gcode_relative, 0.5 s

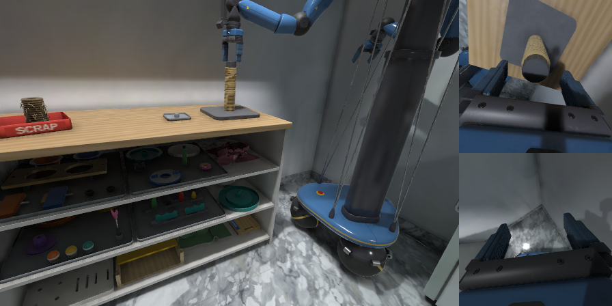R 421 -67 1065, 61 8 -79, 14 -99 0, 94. L -1 740 1029, 0 1 -100, 75 66 1, 92. Base. Camera -1139 669 996, 93 5 -37, 7 -100 4

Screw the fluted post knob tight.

T2 G91 G1 X38.8 Y-66.0 Z31.7 A15.1 B3.8 C-6.0 S93.6
